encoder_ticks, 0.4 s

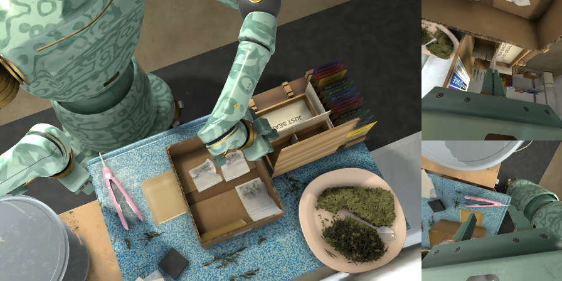R joints 120 64 -78 135 -114 129 -67, 394 -252 214, -5 0 -100, -100 -8 5, 72. L joints 118 10 -106 82 126 -139 8, 627 144 144, 25 62 -75, -92 39 1, 1. Torso joints 139. Base. Camera 795 -219 1147, -25 23 -94, 72 69 -2
3416,2781,1163,3580,747,3518,1281,72,3394,2165,848,2982,3477,465,2140,1,139,0,0,2048

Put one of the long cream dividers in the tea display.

3419,2781,1165,3580,749,3520,1280,72,3338,2104,914,2822,3390,454,2042,0,138,0,0,2048
